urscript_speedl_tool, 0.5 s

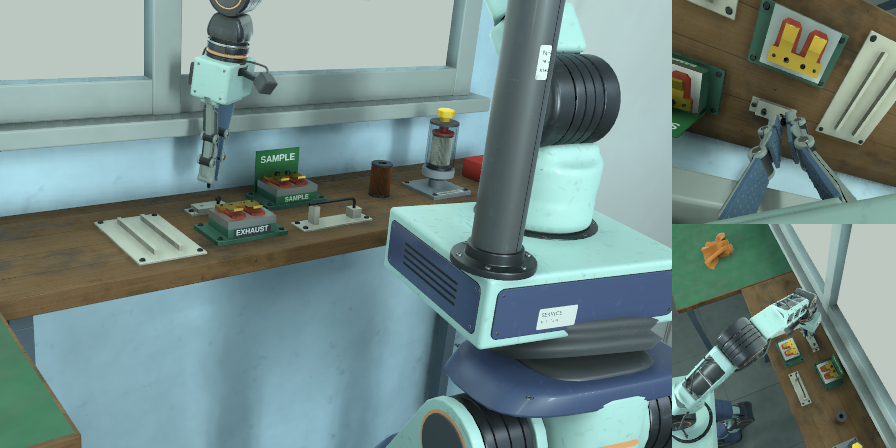R -170 374 1226, -11 99 6, -32 2 -95, 9. Camera 454, 3 35 94, 100 -8 0

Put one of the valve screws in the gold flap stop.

speedl(in_tool([0.083, 0.061, -0.038, -0.25, 0.01, -1.98]), a=5)
rq_move(254)
